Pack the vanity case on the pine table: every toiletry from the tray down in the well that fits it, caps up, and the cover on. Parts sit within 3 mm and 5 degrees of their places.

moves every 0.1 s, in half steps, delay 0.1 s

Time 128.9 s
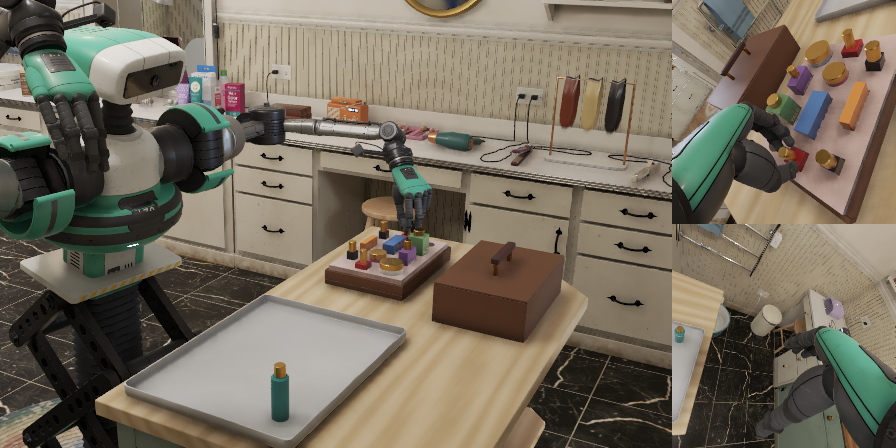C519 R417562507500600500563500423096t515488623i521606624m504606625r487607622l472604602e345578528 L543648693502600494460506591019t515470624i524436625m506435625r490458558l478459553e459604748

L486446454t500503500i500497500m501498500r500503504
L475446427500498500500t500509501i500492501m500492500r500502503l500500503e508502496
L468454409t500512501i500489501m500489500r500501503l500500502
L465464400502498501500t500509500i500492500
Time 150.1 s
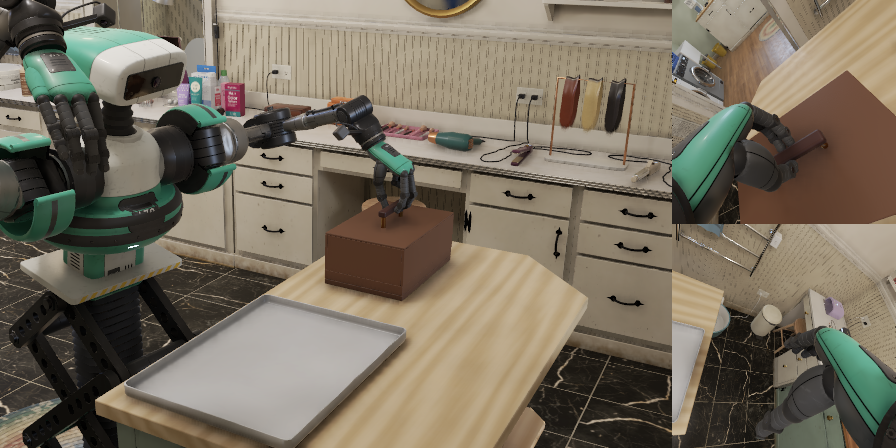C519 R417562507500600500563500423096t515488623i521606624m504606625r487607622l472604602e345578528 L533629669500600500411500546018t515469624i524437625m508437625r490458556l478459551e464606746

Lt500512500i500490500m499491500r500502503
Lt500509500i500492500m499492500r500501505l501501505
Ll500501504
Lr500500503
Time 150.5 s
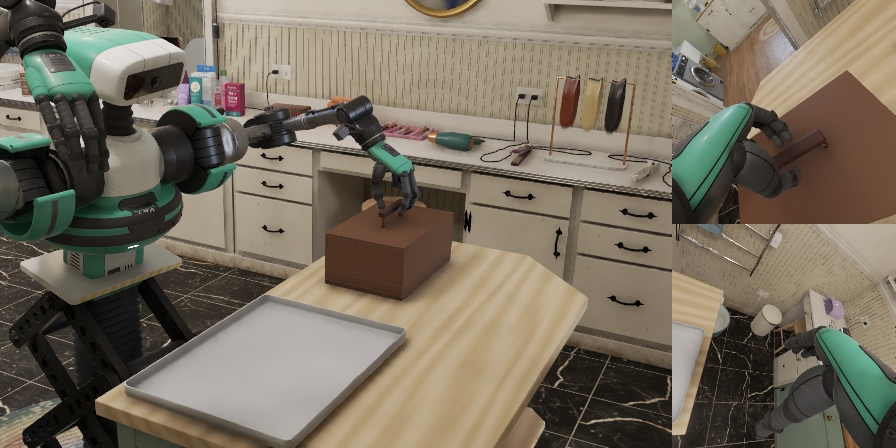C519 R417562507500600500563500423096t515488623i521606624m504606625r487607622l472604602e345578528 L533629669500600500411500546037t515479624i524428625m507428625r490460560l479460554e464606746

Lr500500502l500500504
Lr500500502
Lr500500502l501501502
Lr500500502l501500501
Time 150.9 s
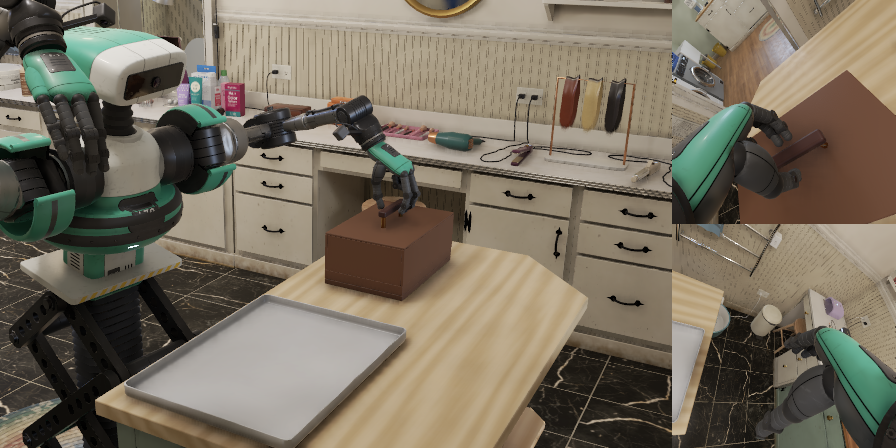C519 R417562507500600500563500423096t515488623i521606624m504606625r487607622l472604602e345578528 L533629669500600500411500546038t515480624i524427625m507427625r490460564l479461559e464606746

Lr500500502
L501500498
L501490498
L500476500
L497454500
L492432504
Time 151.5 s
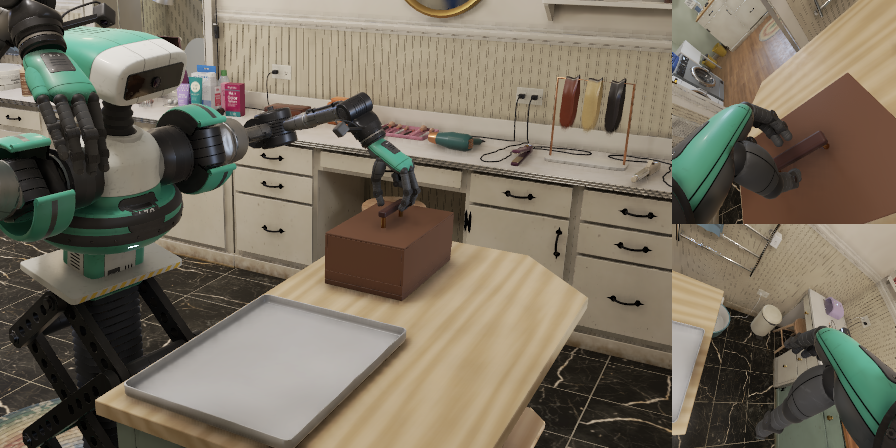C519 R417562507500600500563500423096t515488623i521606624m504606625r487607622l472604602e345578528 L533627669500600500411500546038t515480624i524427625m507427625r491460565l479461559e464606745

L473428518
L453436533
L439450543e478516514
L437464544e474522513
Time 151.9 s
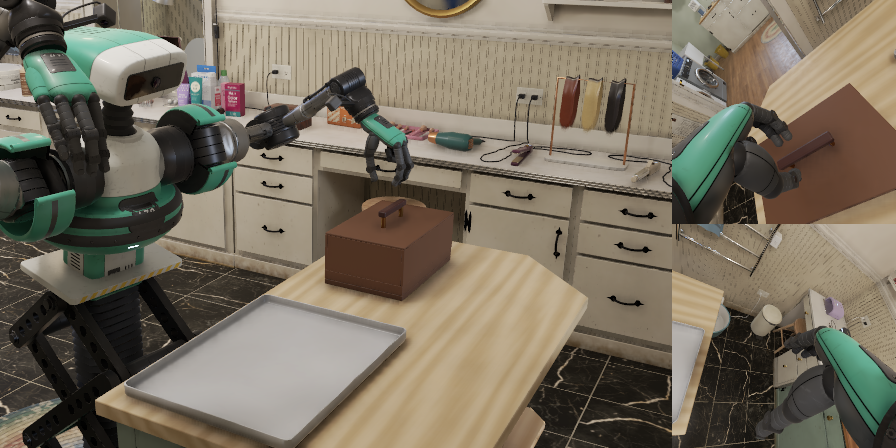C519 R417562507500600500563500423096t515488623i521606624m504606625r487607622l472604602e345578528 L525611673500600500411500546038t515480624i524427625m507427625r491460565l479461559e462607746

L452480535
L471492521
L487498508
hold
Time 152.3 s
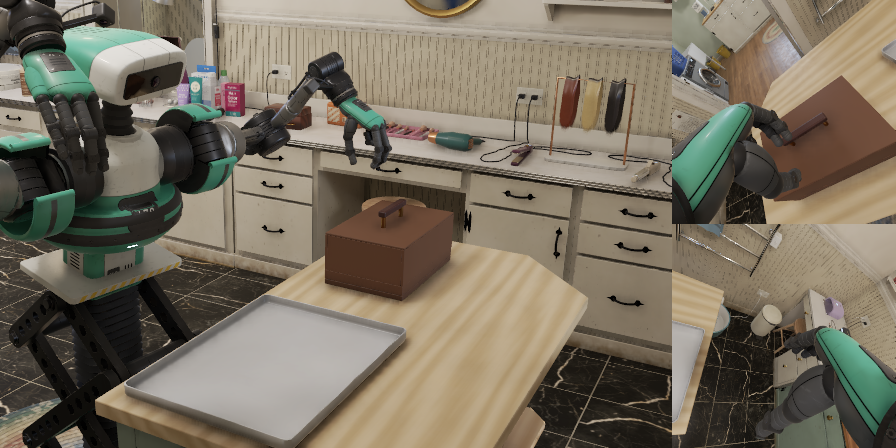C519 R417562507500600500563500423096t515488623i521606624m504606625r487607622l472604602e345578528 L517607679500600500411501546038t515480624i524427625m507427625r491460565l479461559e458609748

hold
hold
hold
hold
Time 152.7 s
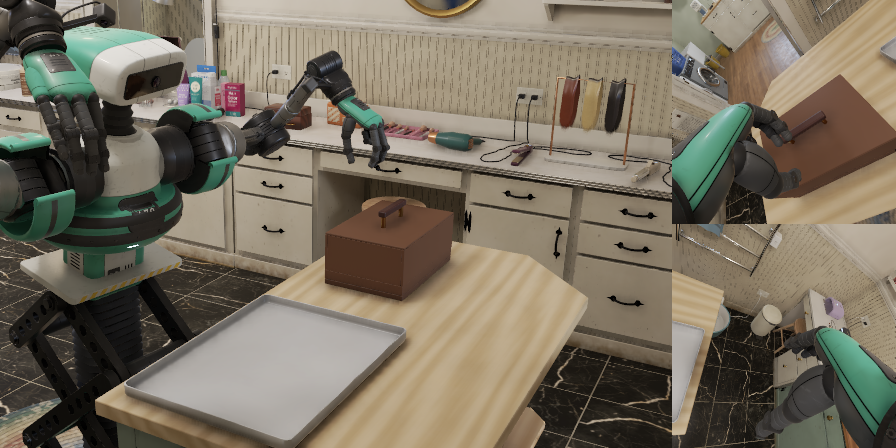C519 R417562507500600500563500423096t515488623i521606624m504606625r487607622l472604602e345578528 L516607680500600500411500546038t515480624i524427625m507427625r491460565l479461559e458610748

hold
hold
hold
hold
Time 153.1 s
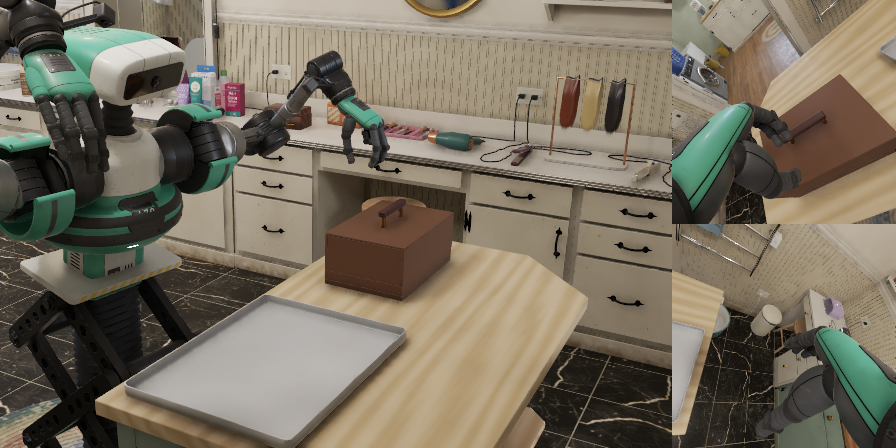C519 R417562507500600500563500423096t515488623i521606624m504606625r487607622l472604602e345578528 L516607680500600500411500546038t515480624i524427625m507427625r491460565l479461559e458609748

done
